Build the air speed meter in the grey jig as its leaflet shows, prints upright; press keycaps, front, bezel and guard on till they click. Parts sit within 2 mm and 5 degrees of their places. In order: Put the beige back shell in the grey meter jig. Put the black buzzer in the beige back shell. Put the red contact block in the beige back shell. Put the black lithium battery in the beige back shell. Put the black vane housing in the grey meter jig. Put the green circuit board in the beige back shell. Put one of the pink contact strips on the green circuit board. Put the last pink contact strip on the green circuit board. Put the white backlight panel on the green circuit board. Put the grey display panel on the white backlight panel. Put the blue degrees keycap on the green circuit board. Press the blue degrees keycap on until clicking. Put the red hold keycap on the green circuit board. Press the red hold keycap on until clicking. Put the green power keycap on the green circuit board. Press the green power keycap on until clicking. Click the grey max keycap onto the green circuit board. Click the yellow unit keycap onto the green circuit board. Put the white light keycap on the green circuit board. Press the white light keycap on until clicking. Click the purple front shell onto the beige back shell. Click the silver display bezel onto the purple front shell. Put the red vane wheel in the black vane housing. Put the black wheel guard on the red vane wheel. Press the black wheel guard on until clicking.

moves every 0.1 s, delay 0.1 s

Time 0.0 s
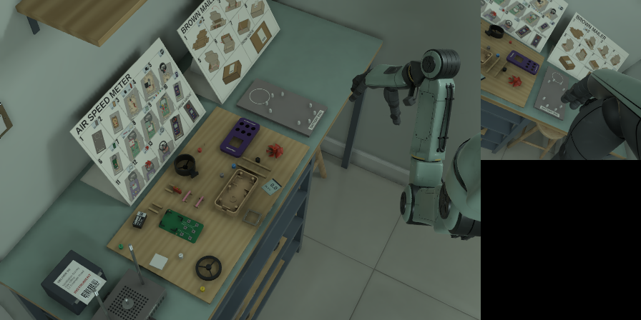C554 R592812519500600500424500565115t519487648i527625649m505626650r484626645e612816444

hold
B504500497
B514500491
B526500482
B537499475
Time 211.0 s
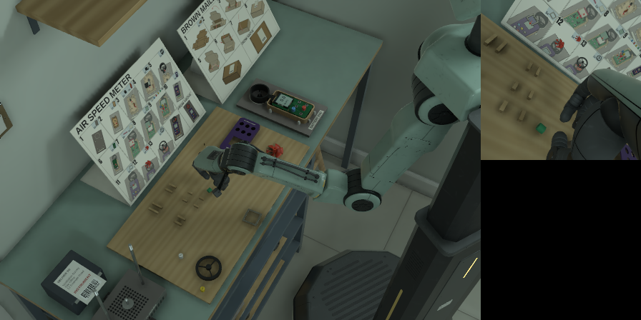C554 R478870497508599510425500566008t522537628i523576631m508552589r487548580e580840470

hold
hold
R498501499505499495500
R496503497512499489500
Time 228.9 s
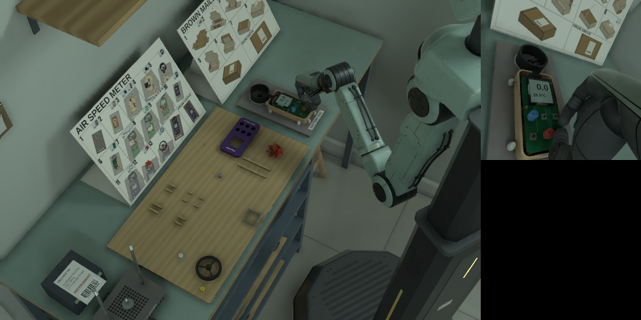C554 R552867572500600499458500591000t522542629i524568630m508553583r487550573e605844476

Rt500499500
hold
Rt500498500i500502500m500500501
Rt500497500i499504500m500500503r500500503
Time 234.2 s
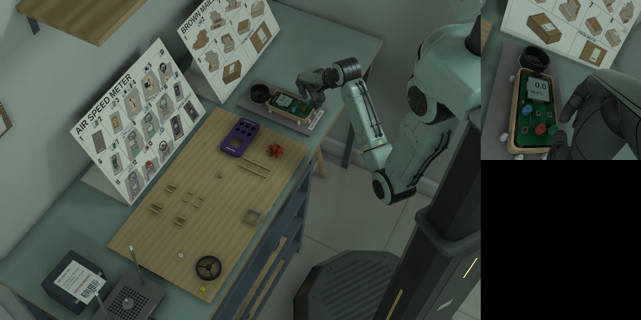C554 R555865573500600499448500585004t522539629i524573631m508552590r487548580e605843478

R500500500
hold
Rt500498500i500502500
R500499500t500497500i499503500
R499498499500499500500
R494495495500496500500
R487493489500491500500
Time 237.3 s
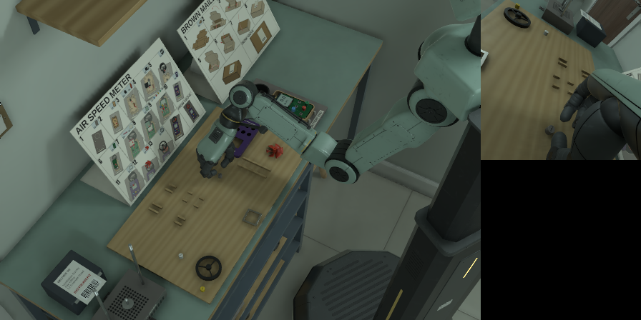C554 R482870509500600500426500432009t522537629i523576631m508552590r487548580e572835490

R502507493
R500508497
R500508500
R500507501
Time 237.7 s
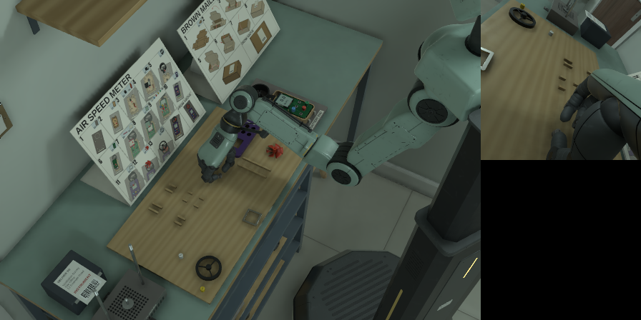C554 R483873506500600500428500431009t522537629i523576631m508552590r487548580e574836489

hold
hold
hold
Rt500504500i500496500
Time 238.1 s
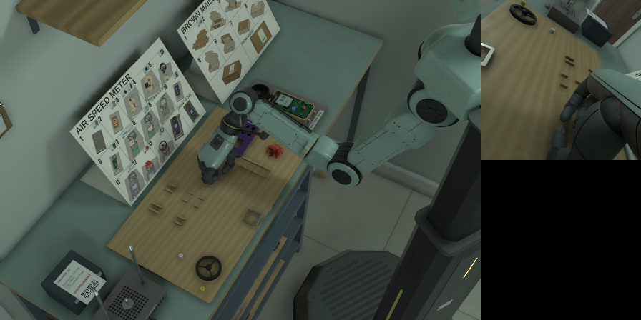C554 R483875506500600500427500431009t522537629i523576631m508552590r487548580e574836489

Rt500506500i501495500
Rt500505500i501495500
Ri501495500
Rt500501500i500495500
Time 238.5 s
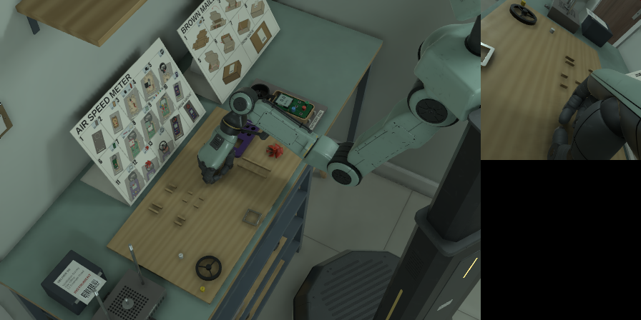C554 R483875506500600500427500431001t522542629i524571631m508552590r487548580e574836489

Rt500502500i500495500
Rt500503500i501495500
Rt500501499i500498499m500500499r500500499
Rt500502498i500498498m500500496r500500497
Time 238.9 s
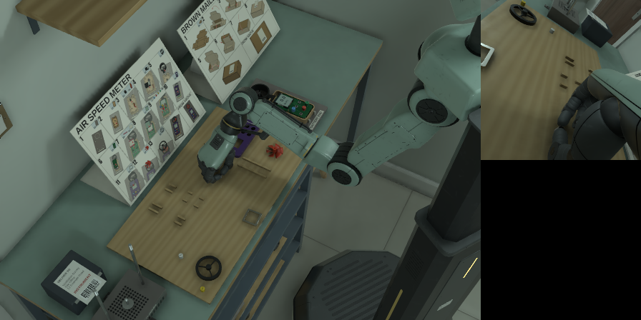C554 R483875506500600500427500431000t522542630i525567632m508552590r487548580e574836489

Rr500500496
R500499500t501505498i501496498m500500496r500500496
R500497500m500500496r500500497
R500494500t500505498m500500496r500500497
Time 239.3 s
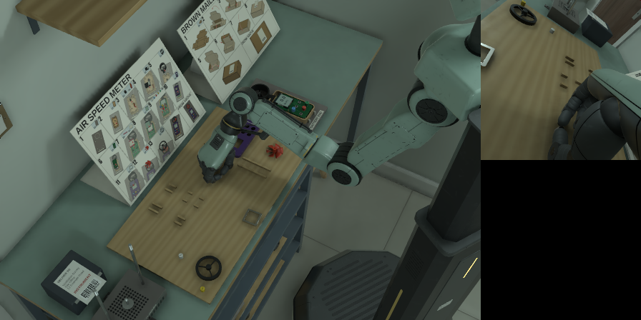C554 R483875506500600500427500431000t522542629i525568631m508553585r487549575e574836489

R500492500
R500489500m500500497r500501498
R500485500
R502483501500502500500
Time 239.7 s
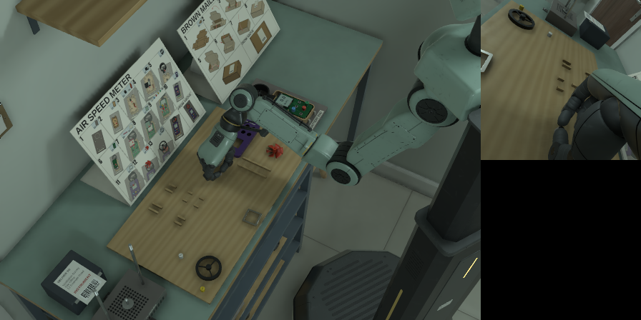C554 R483871506500600500427500431000t522542629i525568631m508553581r487549572e573835489

R505481504500505500500
R510482511500512500500
R516487518500521500500
R522493523500528500500
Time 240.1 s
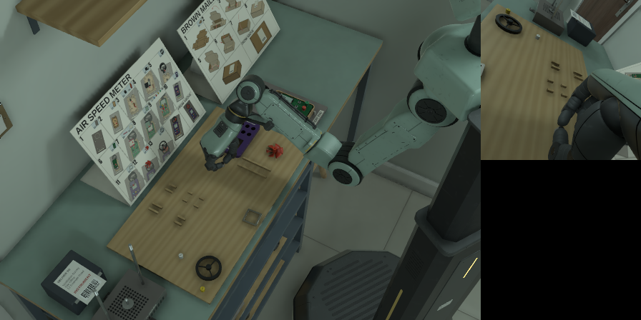C554 R486863510500600501418500442000t522542629i525568631m508553580r487550572e575836489

R526497527500532500500
R527500529500534499500
R527501530500535499500
R527500530500535500500
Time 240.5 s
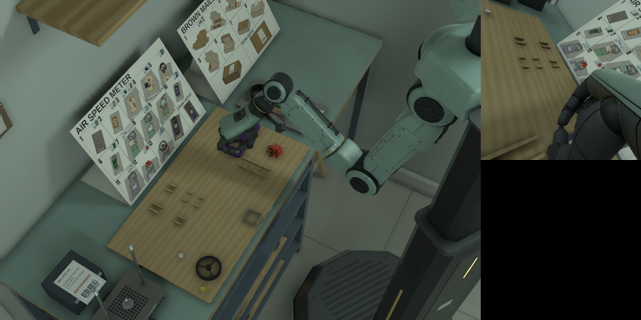C554 R496861520500600500402500482000t522542629i525568631m508553580r487550572e587840484

R527500529501534500500
R527501529501535499500
R527501530501535499500
R527500530501535499500
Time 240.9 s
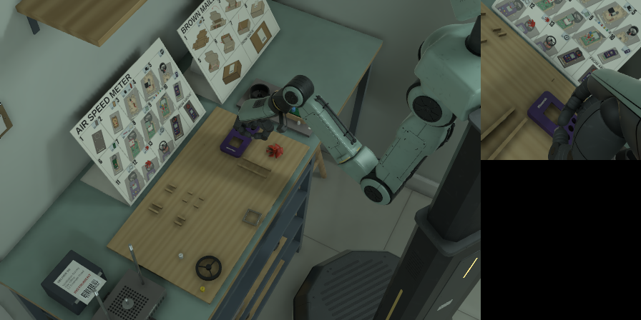C554 R510861535500600499409500542000t522542629i525568631m508553580r487550572e597843478

R527500529501535499500
R527501529501535499500
R526500530501535499500
R527500530500535499500
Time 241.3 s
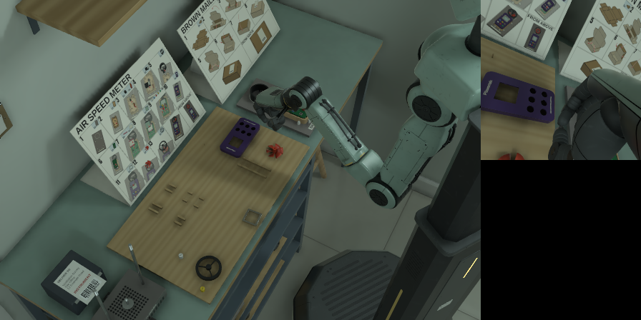C554 R522861548499600499444500583000t522542629i525568631m508553580r487550572e601843475

R526501530500535498500
R526501530501535498500
R527500530501535499500
R527500529500534499500t501504499r500501499
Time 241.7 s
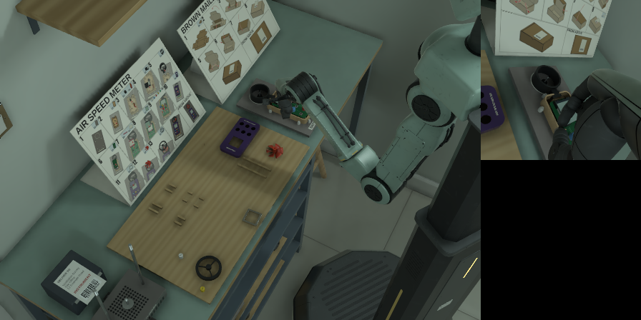C554 R534861561499600499494501600000t522542629i525568631m508553580r487550572e598843479

R526500529500534498500
R522502526500530498500
R517506520500523499500
R511508512500515499500
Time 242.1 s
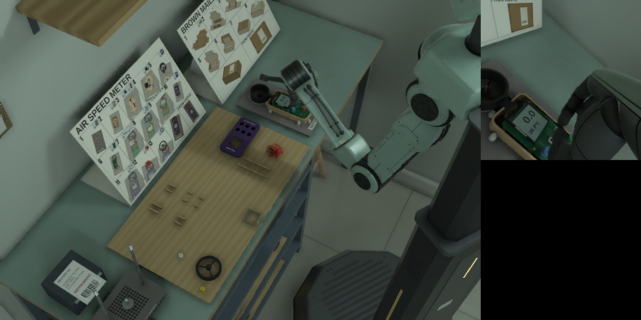C554 R545862573498600499541502591000t522542630i525568631m508553580r487550571e591841486

R505508505500507499500
R501506501
hold
hold
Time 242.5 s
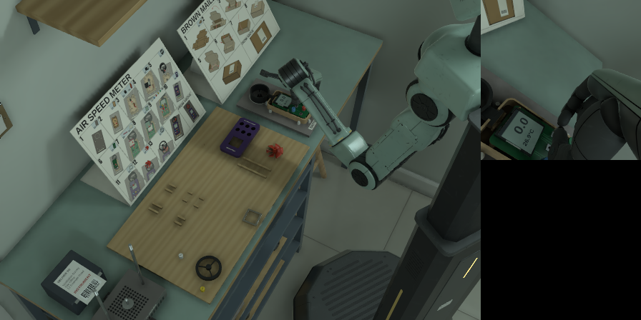C554 R547865575499600499550502587000t522542630i525568631m508553580r487550571e590840489

hold
R499503500499500498500
R499504500497500496500
R499503500497500497500
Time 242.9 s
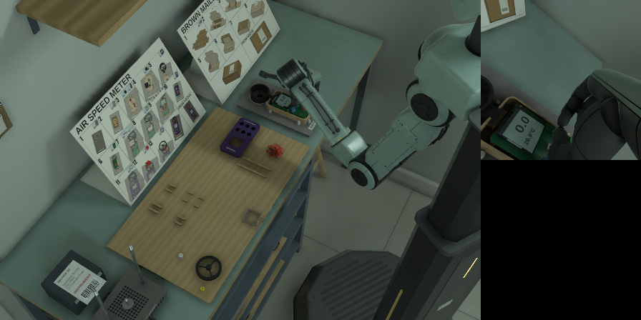C554 R547866575501600498550501587000t522542630i525568631m508553580r487550571e590840489

R500503500
R501502500
R500501500
R500501500
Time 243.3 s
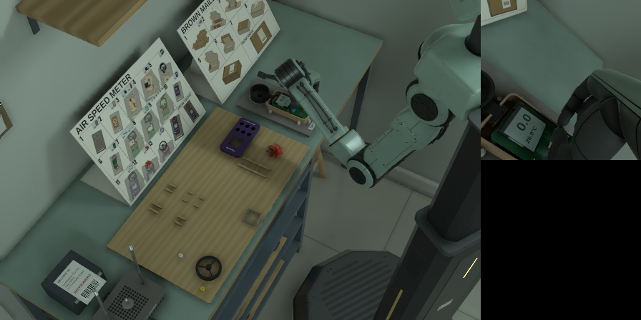C554 R547867575503600496550502587000t522542630i525568631m508553580r487550571e588840490

hold
hold
Rt501503498
Rt500501499i500499499
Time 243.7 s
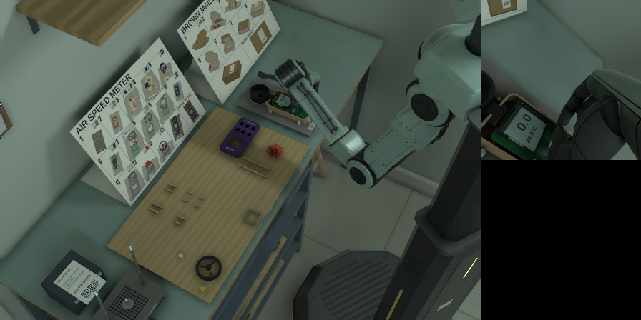C554 R547867575503600496550502587000t522542630i525568631m508553580r487550571e589840490

Rt500499500i500501500
hold
Rt500499500i500502500
Rt500498500
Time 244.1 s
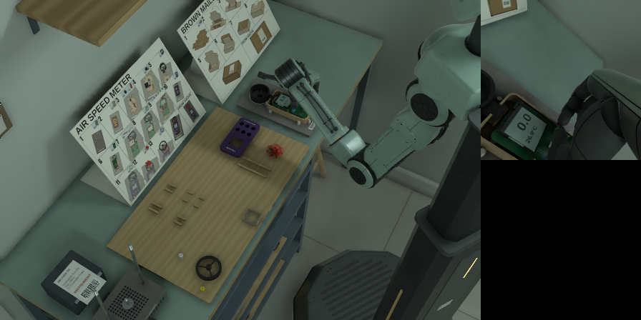C554 R547867575503600496550502587000t523542629i525569631m508553580r487550571e589840490

Rt500496500i500503500
Rt500497500i499504500m500500504r500499504
Rt500499500m500500507r500499506
Rt500501500m500500507r500499506
R500499500m500500505r500499504
